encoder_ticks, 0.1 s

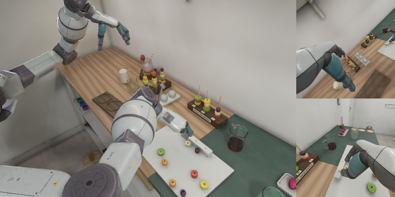R joints 124 35 -99 99 -133 95 -32, 872 -146 93, 45 15 -88, 30 -95 0, 20, tips 21 30 153, 23 86 155, 8 55 93. L joints 113 50 -38 112 68 -112 45, 689 273 398, 0 0 -100, -100 0 0, 119, tips 22 14 152, 30 -130 154, 6 -130 154. Torso joints 364. Base. Camera 584 -700 756, 19 78 -60, 94 -32 -11
3464,2441,923,3179,535,3127,1685,20,21,30,153,23,86,155,8,55,93,3339,2613,1621,3320,2822,772,2556,119,22,14,152,30,-130,154,6,-130,154,364,0,0,2048

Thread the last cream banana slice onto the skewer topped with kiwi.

3453,2480,914,3235,523,3130,1700,20,21,30,153,22,86,154,8,55,92,3339,2613,1620,3320,2821,772,2555,119,22,14,152,30,-130,154,6,-130,154,364,0,0,2048
